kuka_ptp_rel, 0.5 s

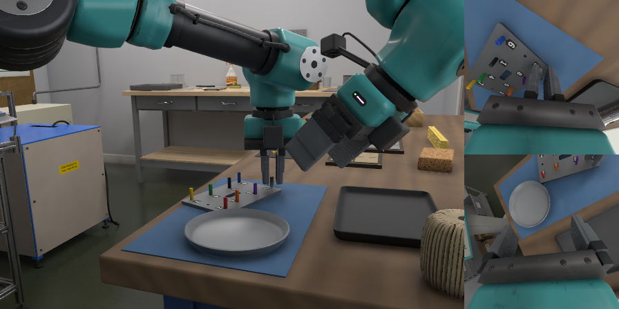R joints -4 48 71 25 68 89, 703 -133 113, -13 67 -73, 98 -1 -18, 94. L joints -19 75 39 -20 74 60, 824 17 32, 0 0 -100, 56 -83 0, 12. Camera 249 -349 224, 77 60 -22, 62 -79 -2

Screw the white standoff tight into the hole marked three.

L: PTP_REL {A1 0.01, A2 0.10, A3 -0.28, A4 0.09, A5 0.26, A6 56.83}
